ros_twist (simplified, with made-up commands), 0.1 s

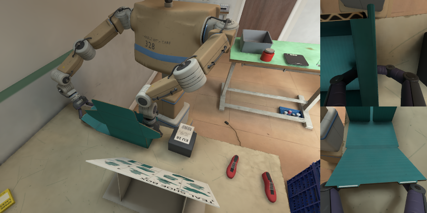R 436 -305 19, -3 60 -80, 100 9 4, 80, tips 0 -49 146, 0 48 146. L 364 98 15, -4 0 -100, -16 99 0, 4, tips 0 10 130, 0 -10 129. Base. Camera 745 413 735, -59 -40 -70, -53 85 -3

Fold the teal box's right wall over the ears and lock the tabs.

right_twist: {linear: {x: -0.030, y: 0.092, z: 0.017}, angular: {x: 0.46, y: -0.33, z: -0.20}}
right_gripper: {position: 0.080}
right_thumb: {thumb_x: 0.000, thumb_y: 0.000, thumb_z: 0.000}
right_index: {index_x: 0.000, index_y: 0.000, index_z: 0.000}
left_twist: {linear: {x: 0.000, y: 0.000, z: 0.000}, angular: {x: 0.00, y: 0.00, z: 0.00}}
left_gripper: {position: 0.000}
left_thumb: {thumb_x: 0.000, thumb_y: 0.000, thumb_z: 0.000}
left_index: {index_x: 0.000, index_y: 0.000, index_z: 0.000}
cmd_vel: {linear: {x: 0.000, y: 0.000}, angular: {z: 0.00}}
